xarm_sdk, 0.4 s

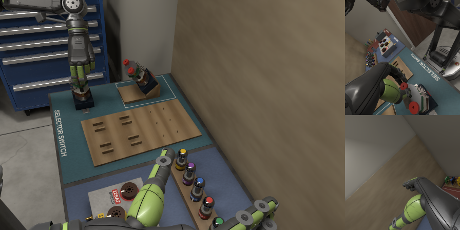R 447 -292 437, 82 55 -14, 57 -82 6, 96, tips 15 -12 123, 21 106 124, 4 106 125, -13 107 122, -28 104 102. L 362 359 124, -1 0 -100, 13 99 0, 15, tips 20 -32 124, 23 -61 126, 5 -62 125, -10 -43 56, -22 -42 51. Base. Camera 328 -418 684, 32 65 -69, 92 -37 9
right.set_servo_cartesian([447.3, -292.0, 436.6, 157.5, -81.5, 56.8])
right.set_gripper_position(850)
right.move_thumb(14.9, -12.0, 123.1)
right.move_index(21.1, 105.6, 124.2)
right.move_middle(3.9, 106.3, 125.3)
right.move_ring(-12.5, 106.7, 121.6)
right.move_little(-28.1, 104.4, 102.2)
left.set_servo_cartesian([362.4, 358.6, 124.2, -179.8, -0.5, 172.5])
left.set_gripper_position(132)
left.move_thumb(20.1, -31.8, 124.2)
left.move_index(23.4, -61.0, 125.5)
left.move_middle(5.2, -62.4, 125.2)
left.move_ring(-10.0, -43.2, 55.8)
left.move_little(-21.8, -41.7, 50.7)
base.move(0.0, 0.0, 0.0)

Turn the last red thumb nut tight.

right.set_servo_cartesian([447.8, -291.9, 436.4, 157.5, -81.5, 56.7])
left.set_servo_cartesian([363.7, 358.9, 125.1, -179.9, -0.4, 172.6])
left.set_gripper_position(468)
left.move_thumb(16.2, -12.9, 124.2)
left.move_index(23.9, -80.4, 125.4)
left.move_middle(5.7, -79.2, 125.1)
left.move_ring(-10.0, -41.1, 61.1)
left.move_little(-21.4, -40.0, 55.7)
base.move(0.1, 0.1, 0.0)
